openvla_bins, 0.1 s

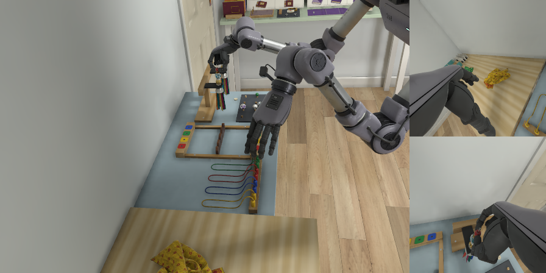R 53 -279 1601, -14 93 34, -64 -35 68, 2, tips 15 34 108, 22 57 109, 5 44 63, -12 42 56, -28 40 51. L 155 11 1002, 2 82 57, 62 -46 64, 96, tips 15 12 123, 26 -105 124, 5 -106 125, -16 -106 122, -40 -102 103. Base. Camera 934, -11 -81 -58

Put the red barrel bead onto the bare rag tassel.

128 129 128 128 128 128 0 128 128 128 128 128 128 128 128 128 128 128 128 128 128 128 128 128 128 128 128 128 255 128 128 128 128 128 128 128 128 128 128 128 128 128 128 128 128 128 128
